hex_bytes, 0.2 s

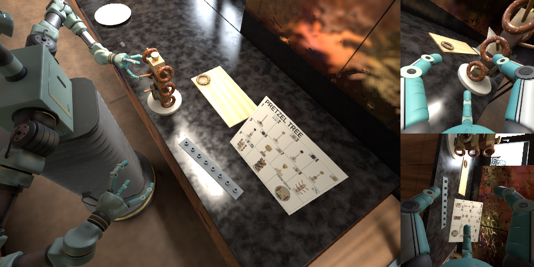R -218 721 237, 39 30 87, 59 -81 2, 112, tips 0 -64 147, 56 32 147, -56 31 147. L -314 869 917, 96 6 -28, -9 -87 -48, 105, tips 0 60 146, 53 -30 147, -52 -30 146. Base. Camera 1888, 1 87 50, 100 -1 0

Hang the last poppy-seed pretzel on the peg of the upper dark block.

7FC80280480080080036780080080080080080080080080095881AA3A8B674F73242B800800800800800800800800800800800800
